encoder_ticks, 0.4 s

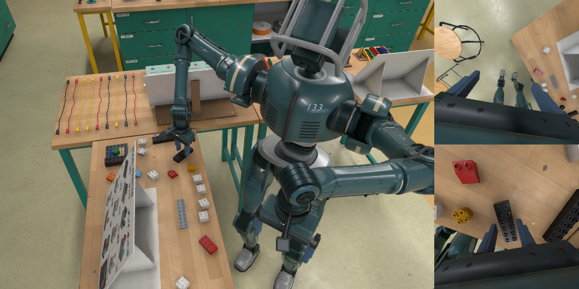R joints 59 111 -109 133 -119 49 37, 160 -431 35, 0 -1 -100, -10 -99 1, 40. L joints 116 27 -101 73 -68 98 -135, 530 159 371, 0 0 -100, 0 -100 0, 110. Torso joints 491. Base. Camera 935 243 1044, -61 -39 -69, -55 84 1
2717,3315,808,3560,689,2602,2468,40,3372,2360,897,2877,1273,3165,509,110,491,0,0,2048

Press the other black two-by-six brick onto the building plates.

2716,3311,804,3557,684,2598,2473,0,3372,2360,897,2877,1273,3165,509,110,491,0,0,2048
